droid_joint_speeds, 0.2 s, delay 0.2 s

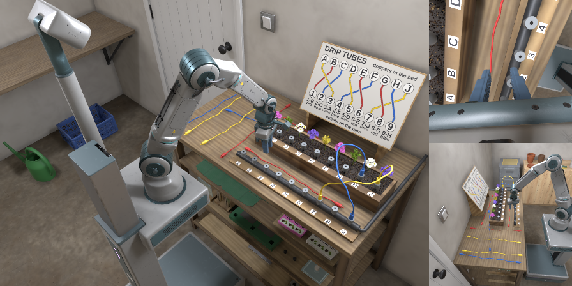R joints 42 25 25 119 -21 37 -112, 468 -167 122, 3 -5 -100, -95 -32 -1, 30. Torso joints 574. Base. Camera -359 -851 1149, 46 57 -68, 72 -69 -9

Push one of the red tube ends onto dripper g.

[-0.09, 0.31, 0.14, 0.01, 0.48, -0.24, 0.42, 0.72, 0.000, 0.000, 0.000, 0.00]
